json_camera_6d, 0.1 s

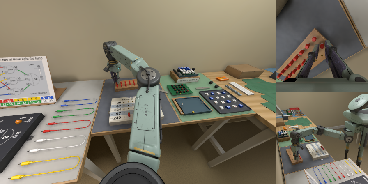R -168 -86 726, 0 77 64, -84 -35 42, 18. Base. Head -8 40. Camera 461, 0 -77 -64
{"arm": {"position": [-0.168, -0.086, 0.726], "rotation": [-0.543, 0.537, -0.645, -0.840, -0.349, 0.416], "gripper": 0.018}, "base": [0.000, 0.000, 0.000], "head": [-0.142, 0.694]}

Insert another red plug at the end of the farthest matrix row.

{"arm": {"position": [-0.168, -0.078, 0.733], "rotation": [-0.544, 0.537, -0.645, -0.839, -0.350, 0.416], "gripper": 0.018}, "base": [0.000, 0.000, 0.000], "head": [-0.142, 0.694]}
